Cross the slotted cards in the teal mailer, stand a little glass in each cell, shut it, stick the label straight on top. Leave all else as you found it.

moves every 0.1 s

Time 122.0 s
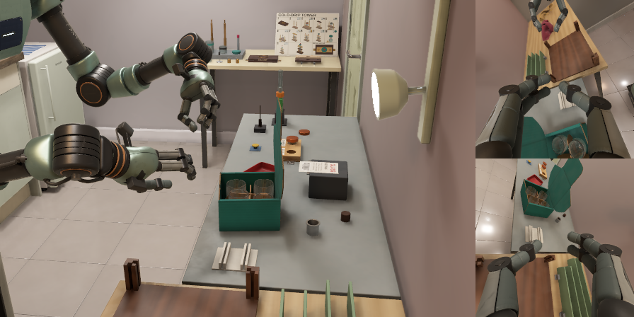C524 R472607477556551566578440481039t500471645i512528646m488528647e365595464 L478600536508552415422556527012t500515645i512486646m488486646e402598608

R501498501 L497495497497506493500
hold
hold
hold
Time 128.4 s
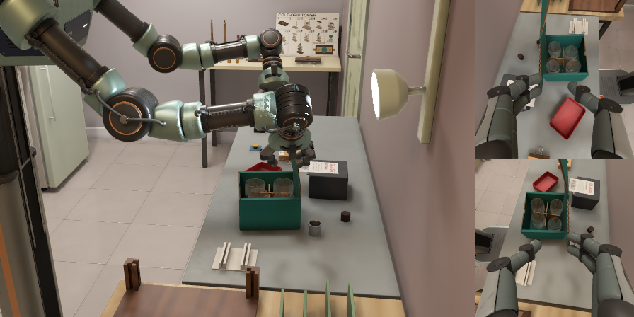C524 R529623529500576565600496504040t500470645i512528646m488528647e448582498 L528623609502576435400504501040t500530646i512472646m488472646e445582639

R500505487499506514500 L499505513501494514500
R498502494499503507500 L498502506501497506500
hold
hold
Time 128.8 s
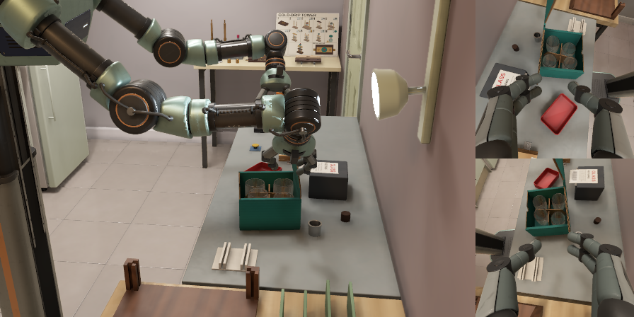C524 R529624526496577564600506500040t500470645i512528646m488528647e451578497 L528624612498577436400495497040t500530646i512472646m488472646e449578640

L499498500500500500500
L499499500
hold
R498499500 L498499500500501499500
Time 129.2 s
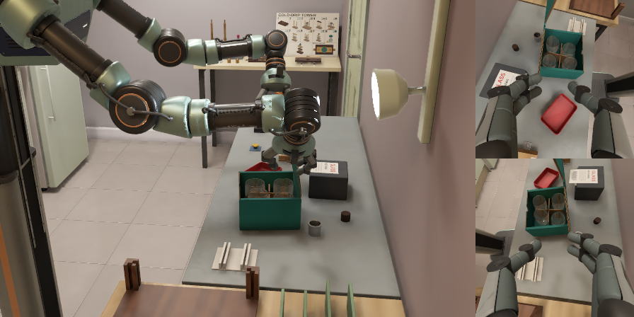C524 R529624526496577564600506500040t500470645i512528646m488528647e451578497 L528624612498577436400495497040t500530646i512472646m488472646e449578640

R490501500501499499500 L497495500500502496500
R480505500501498497500 L495492500499503492500
R468510502502497495500 L492487501498505486500
R463514507503496494500 L489483500497506481500
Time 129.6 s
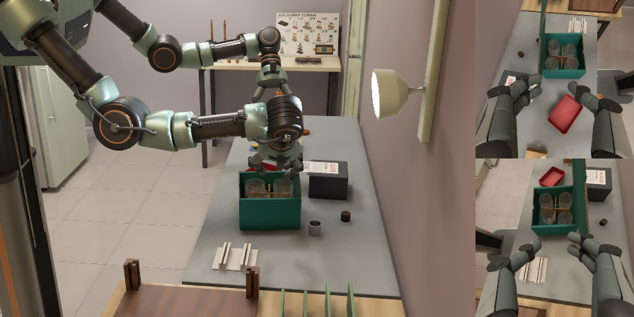C524 R519628527498575566600500503040t500470645i512528646m488528647e443586495 L526620612506575434401511503040t500530646i512472646m488472646e444583642

R474522520503495493500 L488481498496508478500
R492528532504495493500 L488482495496509476500
R502533540504495493500 L491485490495510475500
R506531539503496494500 L493489484495510475500
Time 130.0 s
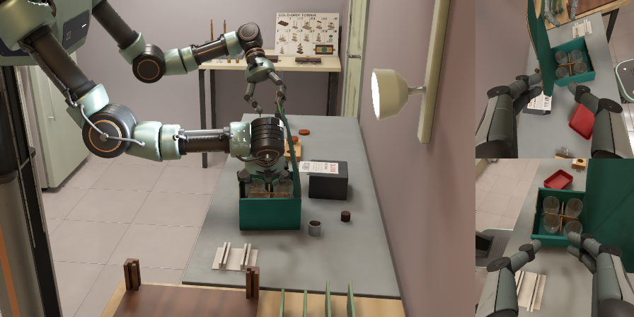C524 R516640541500572570599490510040t500470645i512528646m488528647e436592501 L522613608522566428412545514040t500530646i512472646m488472646e432591645

R506527532502497495500 L493490480496510475500
R504524522501498496500 L492490478496509475500
R502520510500499497500 L492491480496508477500
R502517503 L493493483496507481500
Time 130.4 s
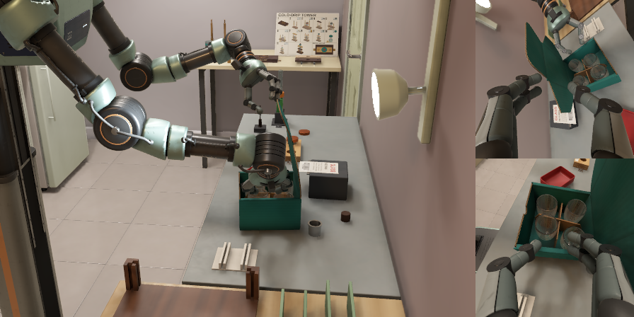C524 R518651549502571571598485513040t500470645i512528646m488528647e439590508 L520609600534552421436574521040t500530646i512472646m488472646e423597643

R501513500 L496495488497505486500
R500509500 L498497492498504491500
R499505500500500500500 L498498496
R498504499 L499499499500500499500
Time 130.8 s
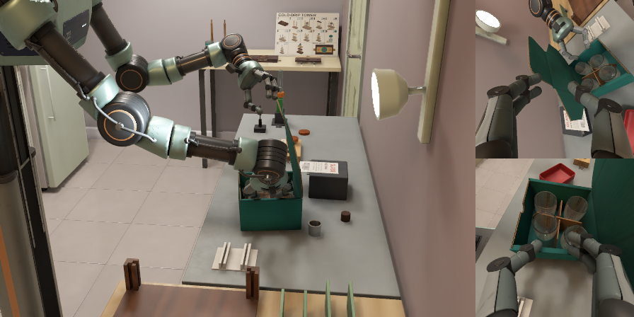C524 R519653549502570571598485513039t500472645i512528646m488528647e442588508 L519608597536546419446581522040t500530646i512472646m488472646e420598642

Rt500499501
hold
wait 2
Rt500498501 L501499499
hold
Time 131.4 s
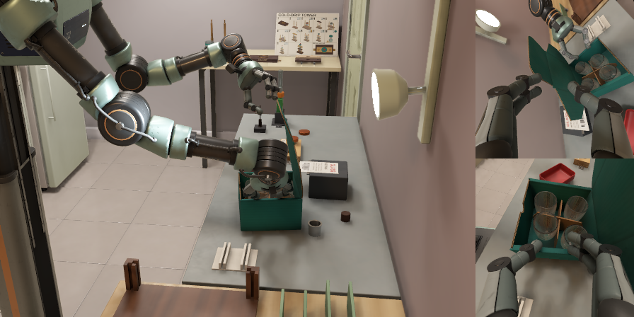C524 R519653549501570571598485513039t500472645i512528646m488528647e442588508 L519608597536546419446581522040t500530646i512472646m488472646e420598642

hold
hold
R497504499500500501500
R496504499500500502500
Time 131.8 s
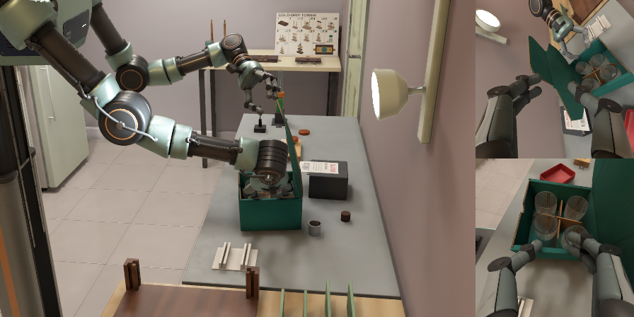C524 R519653549501570571598486513039t500472645i512528646m488528646e443588508 L519608597536546419446581522040t500530646i512472646m488472646e420598642

R491504499
R485504499t500497501
R479504499
R477504499
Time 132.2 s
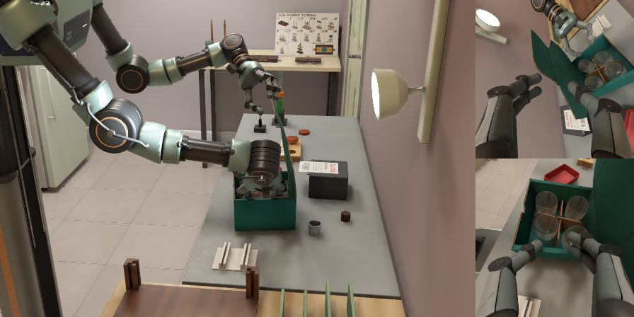C524 R514653549501570571598486513039t500472645i512528646m488529646e437592508 L519608597536546419446581522040t500530646i512472646m488472646e420598642

R479504499t500496501
R483504499
R489504500t500495501m500498500
Rt500495502m500498501
